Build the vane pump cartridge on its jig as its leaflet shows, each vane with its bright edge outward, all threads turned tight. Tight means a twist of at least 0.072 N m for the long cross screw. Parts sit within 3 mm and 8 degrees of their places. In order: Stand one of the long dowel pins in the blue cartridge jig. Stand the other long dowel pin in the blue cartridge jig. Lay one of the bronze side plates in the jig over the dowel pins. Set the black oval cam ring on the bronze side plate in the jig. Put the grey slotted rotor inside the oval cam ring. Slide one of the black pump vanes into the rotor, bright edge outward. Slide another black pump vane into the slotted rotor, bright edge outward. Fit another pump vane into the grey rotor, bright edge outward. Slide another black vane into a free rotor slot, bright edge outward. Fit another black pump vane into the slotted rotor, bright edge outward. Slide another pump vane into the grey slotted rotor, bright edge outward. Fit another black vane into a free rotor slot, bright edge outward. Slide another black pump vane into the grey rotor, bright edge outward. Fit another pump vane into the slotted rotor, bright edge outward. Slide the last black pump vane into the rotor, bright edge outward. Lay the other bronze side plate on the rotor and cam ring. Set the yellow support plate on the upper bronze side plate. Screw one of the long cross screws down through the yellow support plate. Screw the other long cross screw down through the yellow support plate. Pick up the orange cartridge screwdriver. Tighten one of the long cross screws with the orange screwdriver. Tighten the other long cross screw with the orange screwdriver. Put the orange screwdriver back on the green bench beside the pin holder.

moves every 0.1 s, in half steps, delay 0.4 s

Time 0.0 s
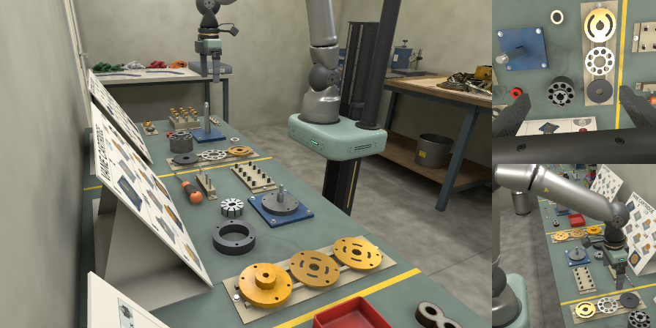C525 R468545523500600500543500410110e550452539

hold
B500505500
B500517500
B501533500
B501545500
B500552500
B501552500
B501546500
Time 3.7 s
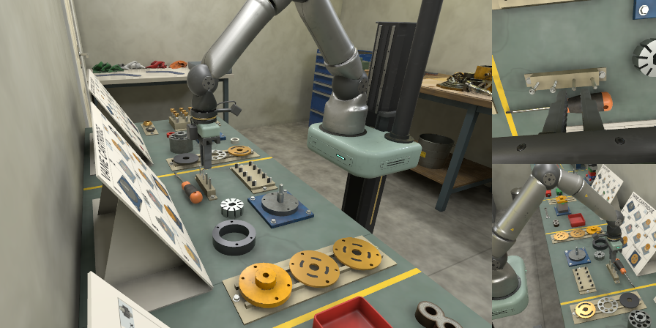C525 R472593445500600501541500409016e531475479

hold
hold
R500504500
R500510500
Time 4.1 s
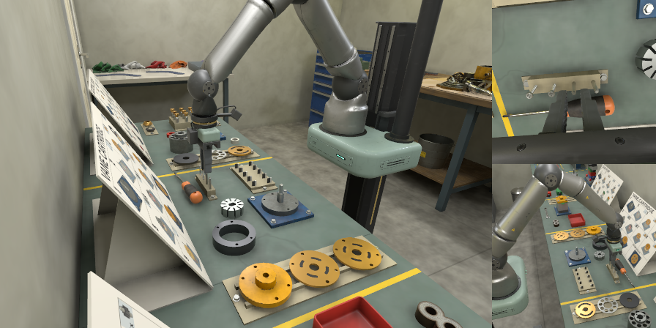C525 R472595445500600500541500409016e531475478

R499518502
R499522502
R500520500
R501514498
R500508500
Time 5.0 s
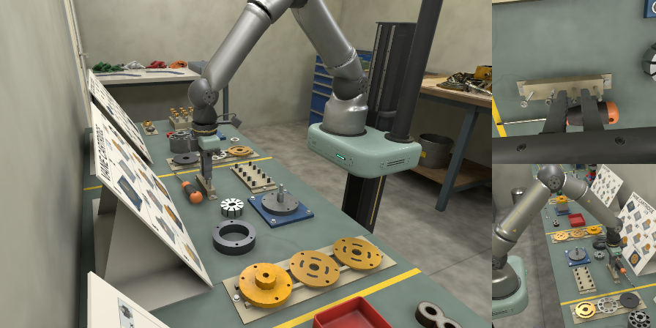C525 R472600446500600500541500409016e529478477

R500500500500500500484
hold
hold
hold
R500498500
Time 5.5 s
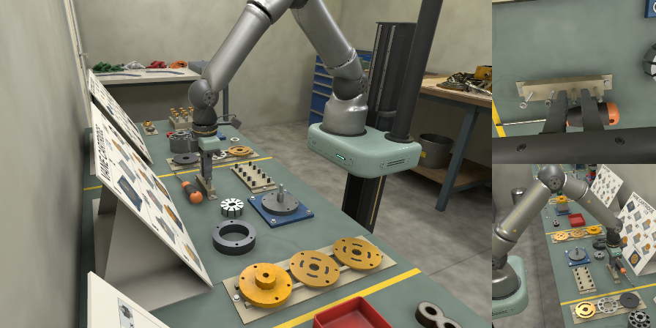C525 R472600446500600500541500409011e528478477

R500490500
R500482500
R500470500
R501462498
R515468494
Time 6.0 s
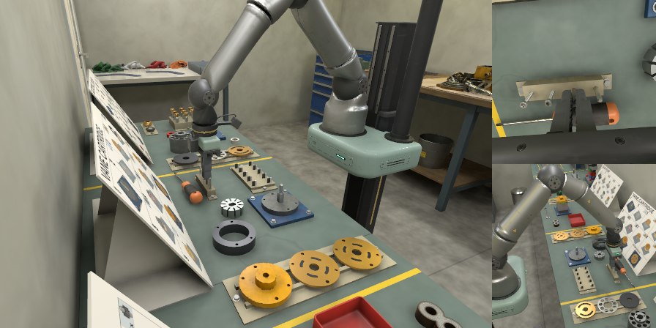C525 R472599446500600500541500409004e529478477

R530478483
R552490471
R569498461
R582500454
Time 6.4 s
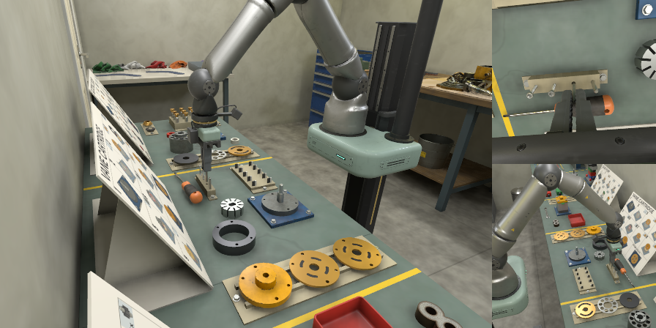C525 R474593445500600500541500409004e532474479

R591500448
R594500448
R594500448
R594500448
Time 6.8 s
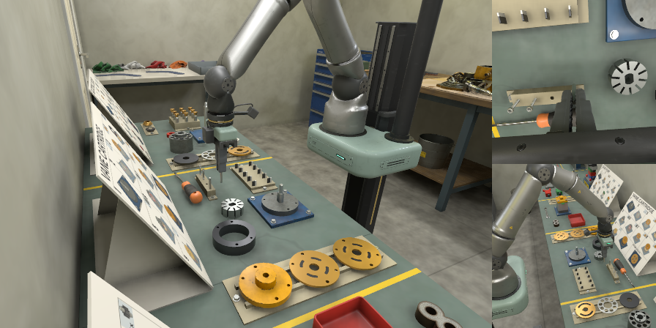C525 R488591436500600500541500409004e540470475

R592500447
R583500452
R571502461
R552510471
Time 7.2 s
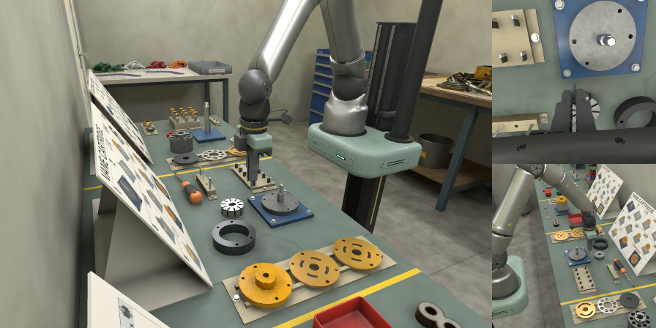C525 R509591424500600500541500409004e551467470

R534518481
R514516491
R505508496
R500504500
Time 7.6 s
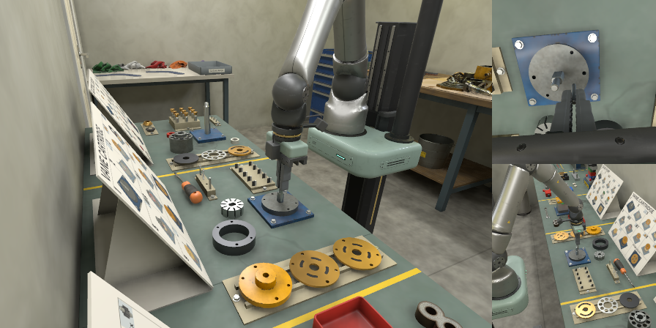C525 R524592415500600500541500409004e558467466

hold
hold
hold
hold
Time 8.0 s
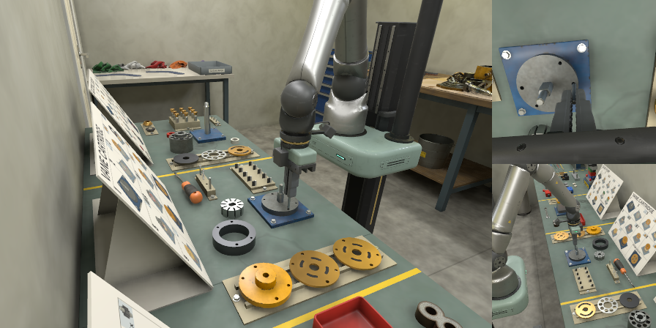C525 R527595413500600500541500409004e558468464

hold
R500504500
R500508500
R500512500
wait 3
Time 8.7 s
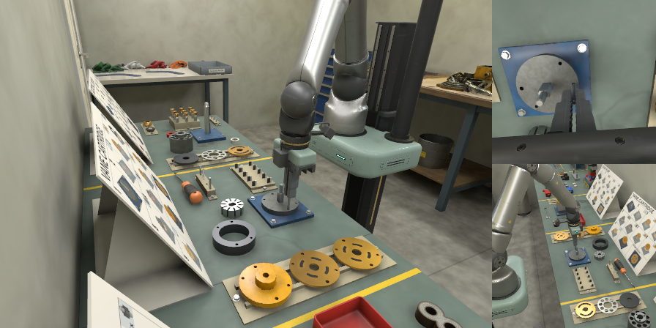C525 R526596414500600500541500409004e558468464

R500506500
R500512500
R500510500
R500506500
R500504500
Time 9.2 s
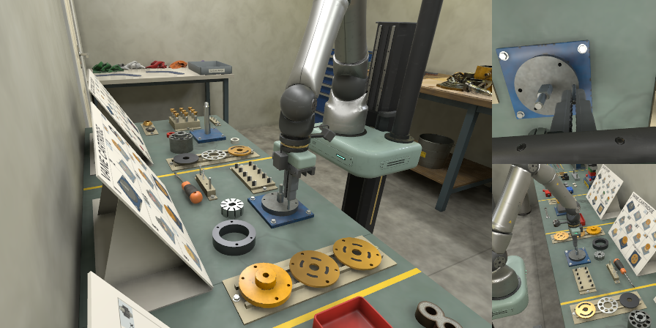C525 R526597414500600500541500409004e557469463

R500502500500500500511
hold
hold
hold
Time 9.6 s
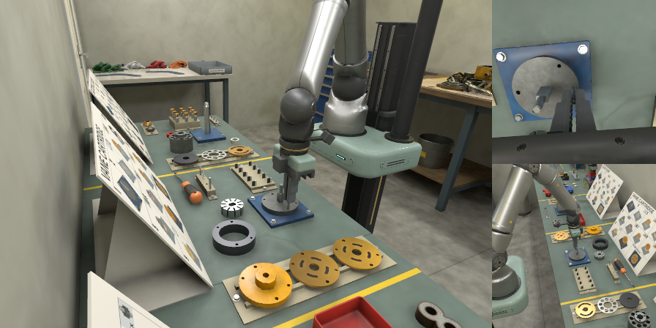C525 R526599414500600500541500409004e557470462

hold
hold
hold
hold
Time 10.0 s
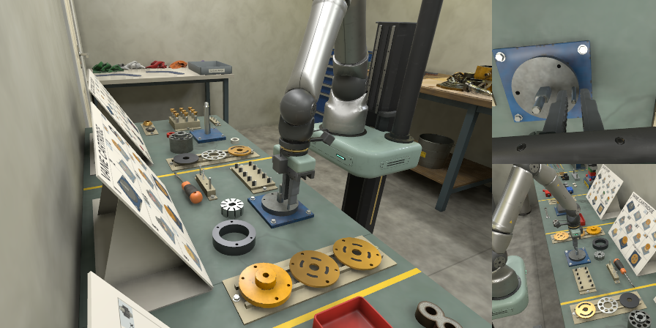C525 R526599414500600500541500409015e557470462

hold
hold
hold
hold
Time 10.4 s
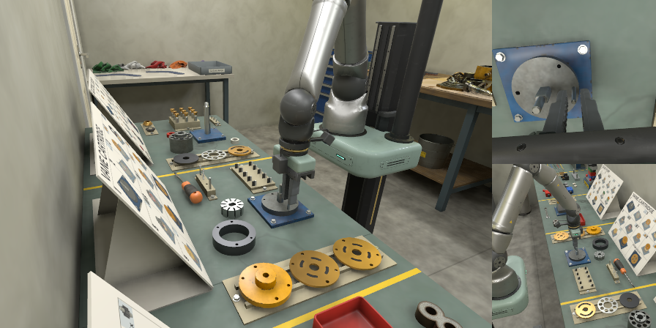C525 R526599414500600500541500409015e557470462

hold
hold
hold
hold
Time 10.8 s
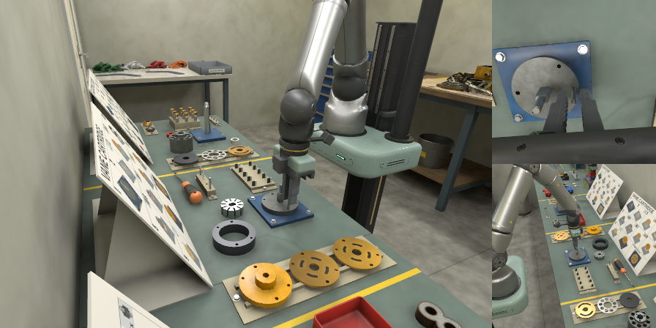C525 R526599414500600500541500409015e557470462

hold
R500494500
R500484500
R500474500
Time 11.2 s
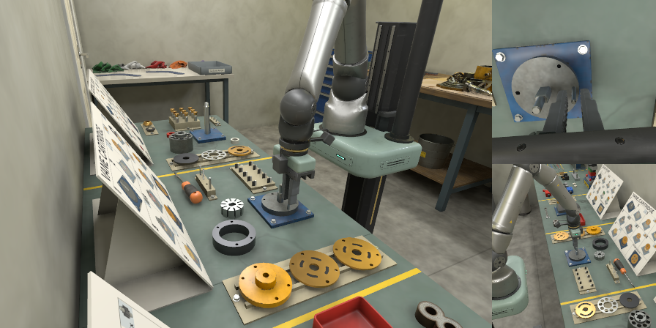C525 R526599414500600500541500409015e557470462

R497468500
R487472508
R472482514
R452492521
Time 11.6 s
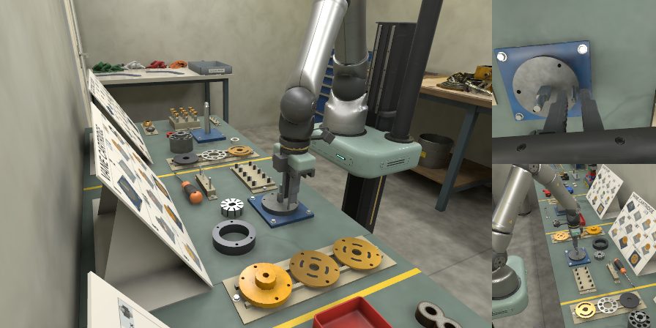C525 R526596414500600500541500409015e558468464

R434498531
R421500536
R414500538
R412500541
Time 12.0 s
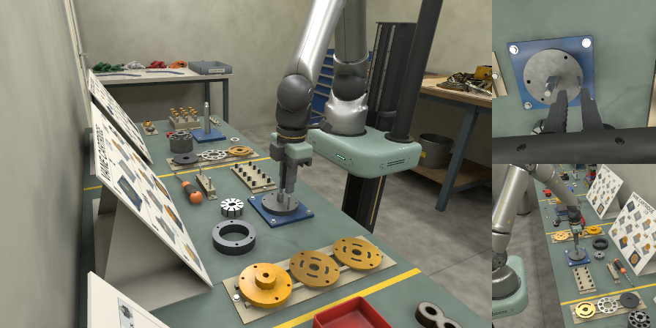C525 R522591416500600500541500409015e556467467

R413500543
R412500541
R413500540
R420500537
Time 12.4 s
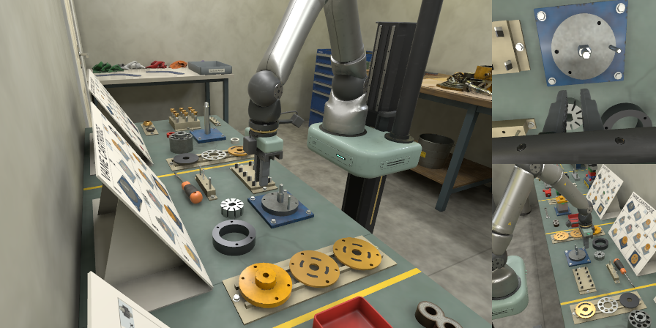C525 R504591424500600500541500409015e547469471

R432502531
R453508523
R469516514
R485528506
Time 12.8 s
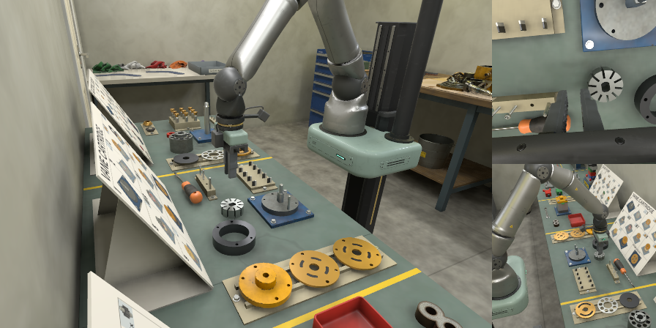C525 R485591434501600500541500409015e538472475

R496534502
R500530500
R500522500
R500514500
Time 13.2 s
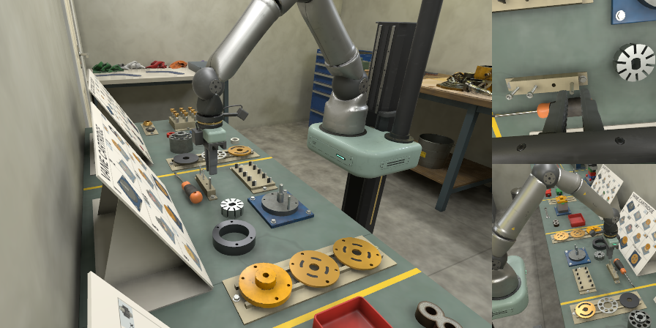C525 R475594439500600500541500409015e532476475

R501508498
hold
R500500500
hold
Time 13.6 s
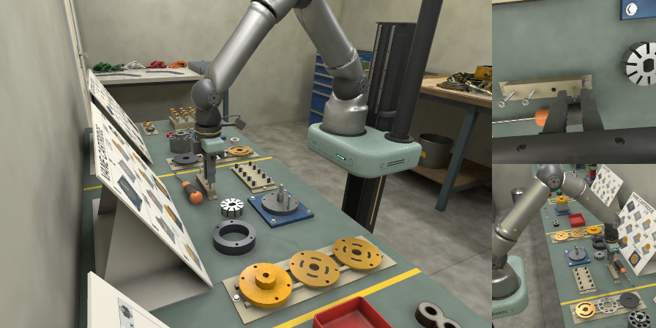C525 R475600439500600500541500409015e530479474

hold
R500500500500500500485
hold
hold
hold
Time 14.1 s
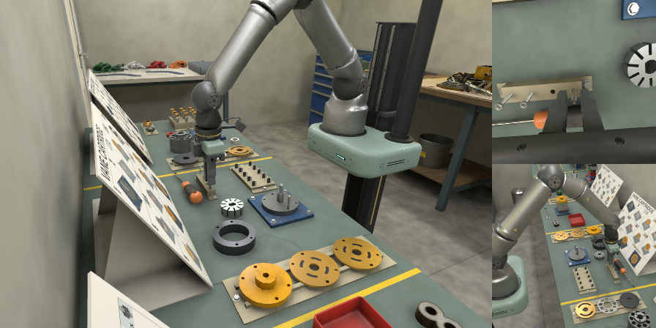C525 R475600439500600500541500409015e530479474

R500498500
R500488500
R500476500
R500472500
R503476500
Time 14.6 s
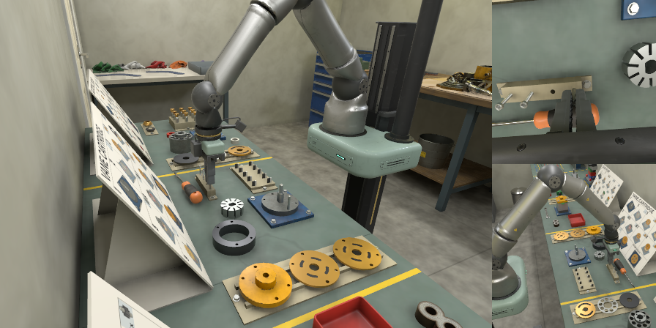C525 R475600439500600500541500409004e530479474

R514486498
R530496497
R549500494
R567500490
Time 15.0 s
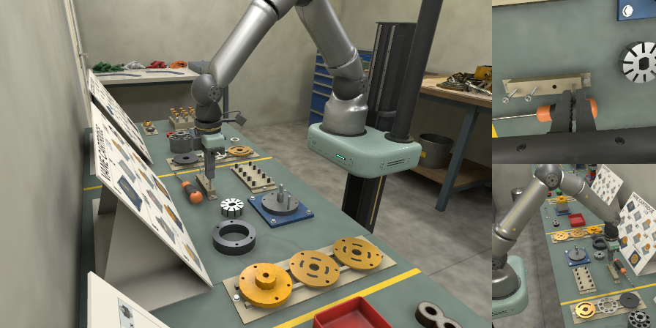C525 R476594439500600500541500409004e532476475

R581500488
R587500487
R590500487
R588500489
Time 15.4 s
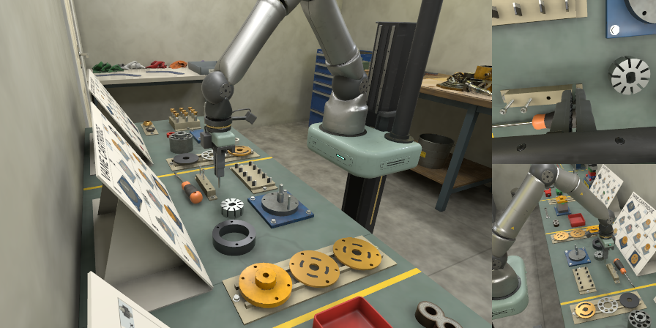C525 R486594437500600500541500409004e538472475

R582500491
R569500491
R550500493
R534500495
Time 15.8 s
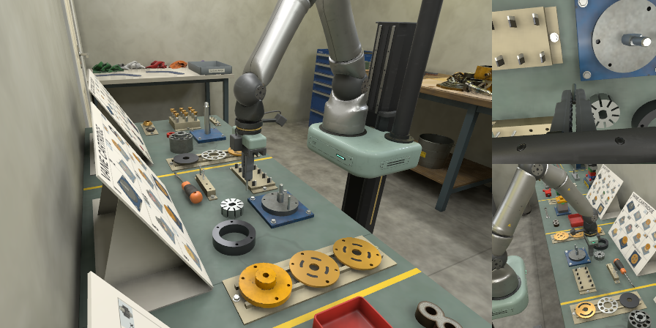C525 R506594434500600500541500409004e548467474

R517500498
hold
hold
hold
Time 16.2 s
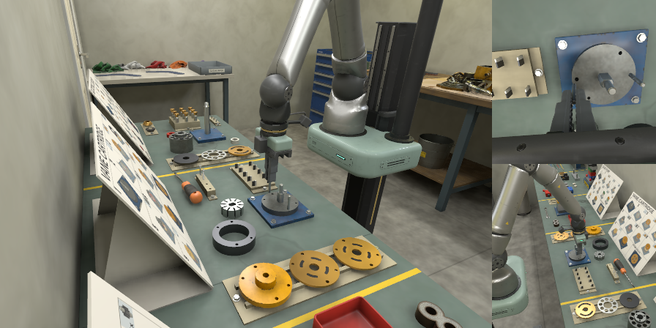C525 R517594432500600500541500409004e554464474

hold
R500504500
R500506500
R500508500
R500510500
R500508500
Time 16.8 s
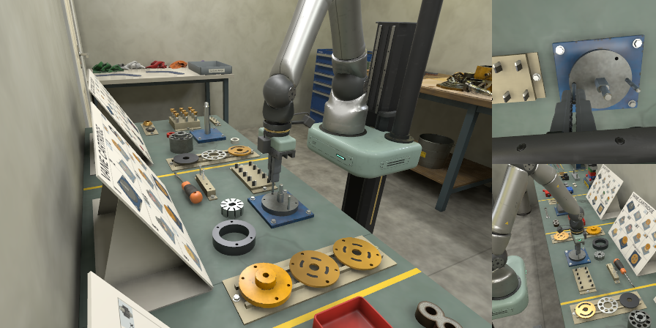C525 R518595432500600500541500409004e554464473

hold
hold
R500506500
R500512500
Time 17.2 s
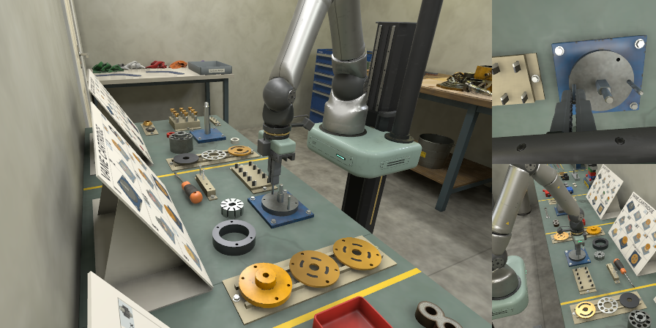C525 R518597432500600500541500409004e553465472

R500510500
R500506500
R500504500
R500502500500500500511
hold
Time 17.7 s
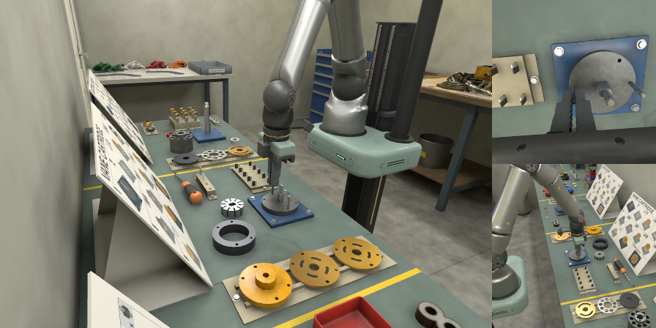C525 R518598432500600500541500409004e553466471

hold
hold
hold
hold
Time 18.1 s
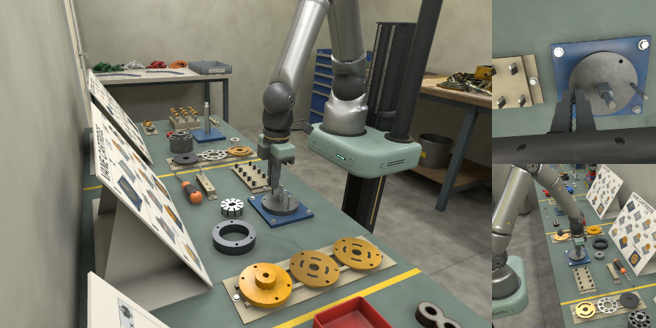C525 R518599432500600500541500409015e552466471

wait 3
R500490500
R500478500
R500466500
R501458498500500500540
R508464489500500500540
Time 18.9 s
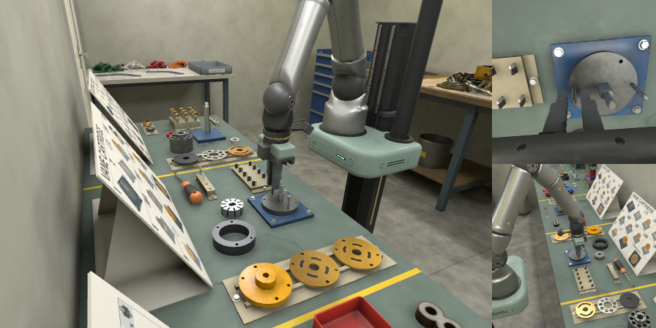C525 R518598432500600500541500409015e553466472

R518476476500500500540
R532490457500500500540
R543498442500500500540
R551500431500500500521
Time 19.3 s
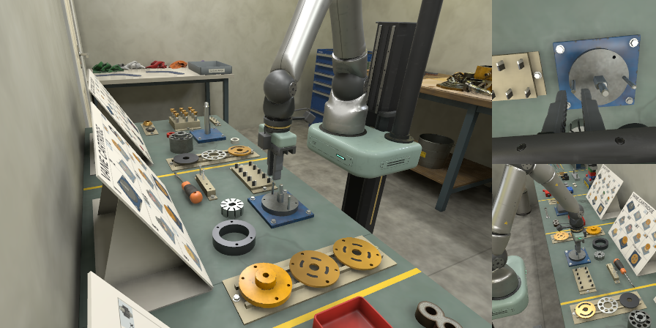C525 R519590431500600500541500409048e557462476

R556500425
R559502421
R559502421
R557508423
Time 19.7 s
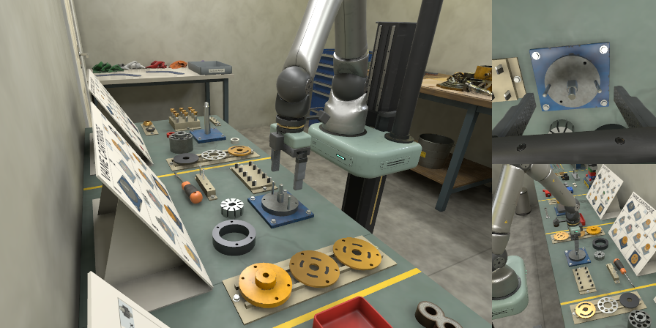C525 R528589419500600500541500409108e561463471

R557518423
R557532423
R557540423
R551544431
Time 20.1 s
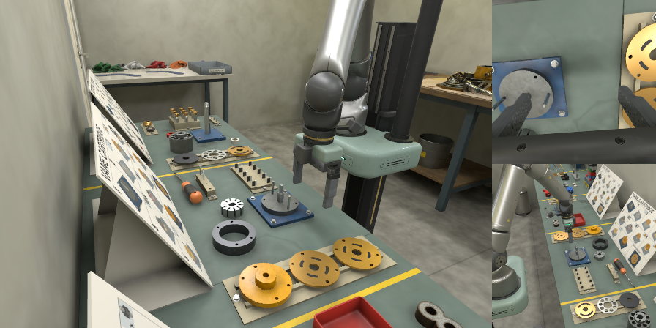C525 R540589401500600500541500409108e565468461

R543544442
R531534458
R520524473
R510516487
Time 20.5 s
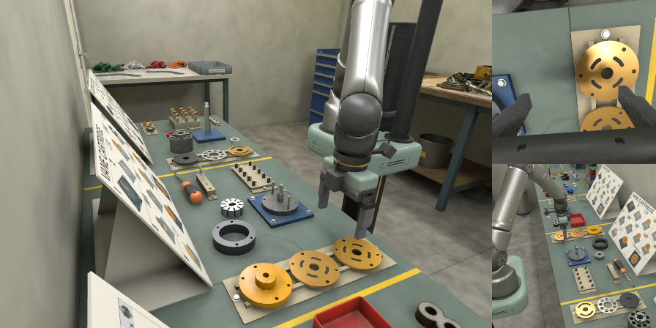C525 R553598384500600500541500409108e570477448

R504510495
hold
hold
hold
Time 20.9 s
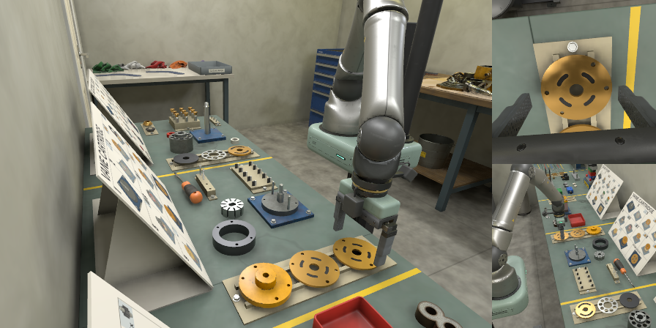C525 R557604377500600500541500409108e571483442

hold
hold
R499500502
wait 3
R500504500
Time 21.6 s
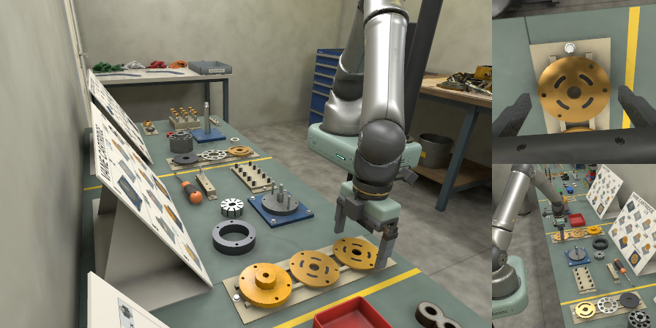C525 R557604377500600500541500409108e571484442

R500510497
R500514497
R500514500
R502510501
R500506500
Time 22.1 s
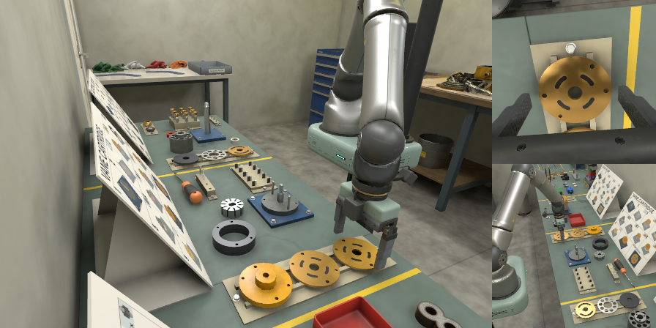C525 R557605377500600500541500409108e571484441

hold
hold
R500500500500500500460
R500500500500500500460
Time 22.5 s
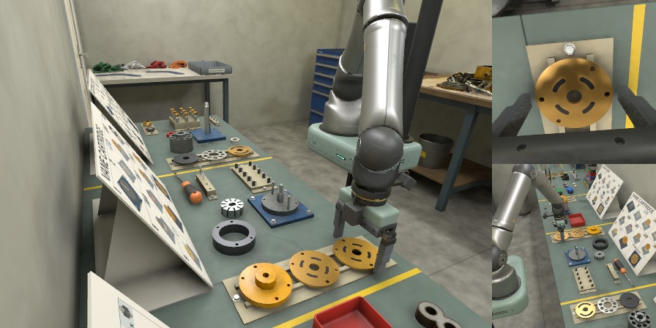C525 R557608377500600500541500409108e571485440

R500500500500500500460
R500500500500500500490
R500500500500500500490
R500500500500500500490
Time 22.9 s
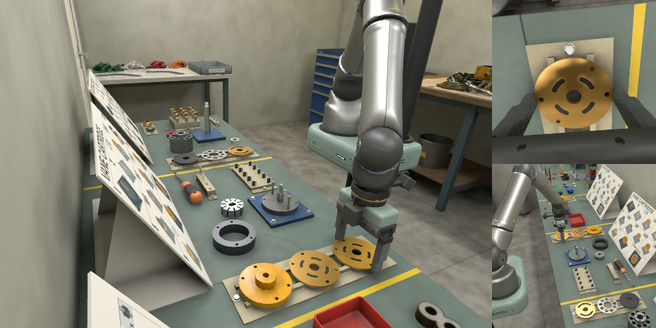C525 R557608377500600500541500409095e571485440

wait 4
R500490500
R499478502
R490460513
R481448526
R466444542
R455450557
R444462568
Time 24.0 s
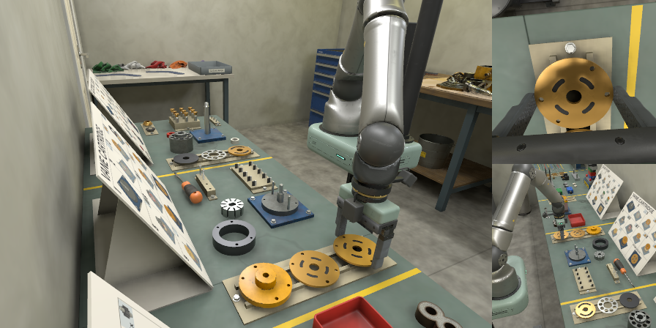C525 R556603378500600500541500409095e571482443

R439476575
R438488576
R438494576
R438498576
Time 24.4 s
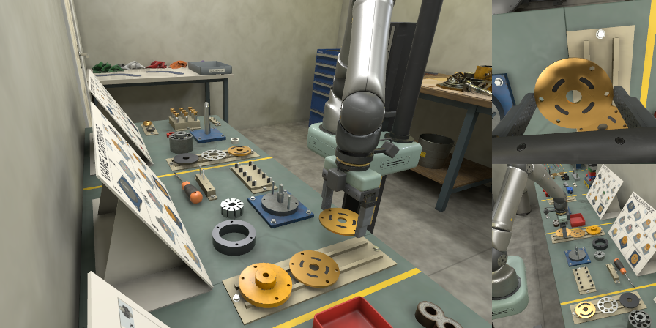C525 R547592390500600500541500409095e568472454

R438500576
R443498570
R453498560
R466498542
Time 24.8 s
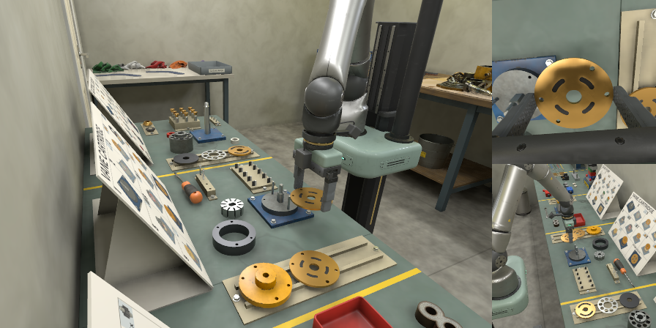C525 R534591408500600500541500409095e562467464

R478500526
R490508513
R496514505
R500512500
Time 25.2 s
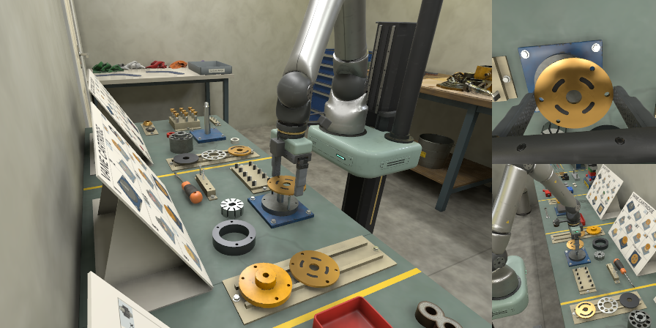C525 R523591421500600500541500409095e558464471

R500508500
hold
hold
hold
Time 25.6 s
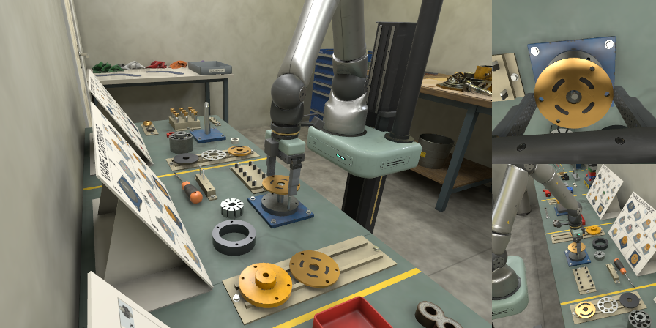C525 R522593423500600500541500409095e556465470

R501500498
R501504498
R500506500
R500508500
hold
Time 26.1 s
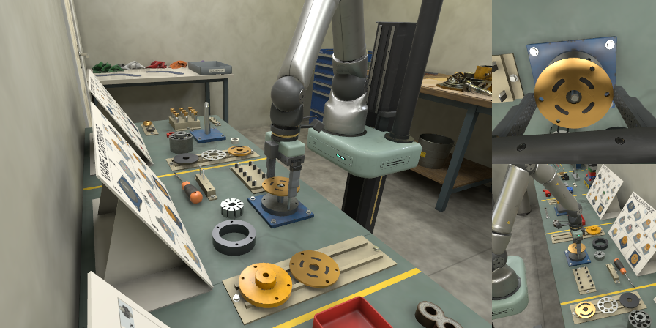C525 R522594423500600500541500409095e556466470

hold
hold
R500508500
R500518500
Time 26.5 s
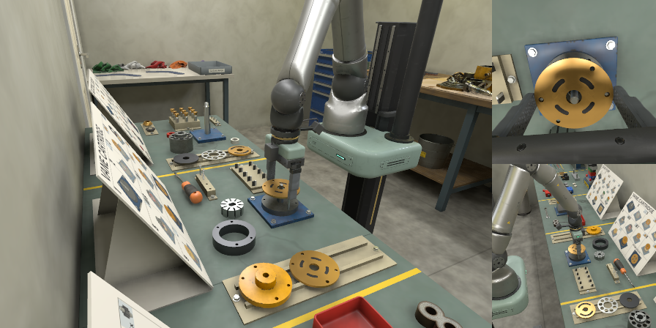C525 R522596423500600500541500409095e555466469

R500526500
R500530500
R500526500
R500518500
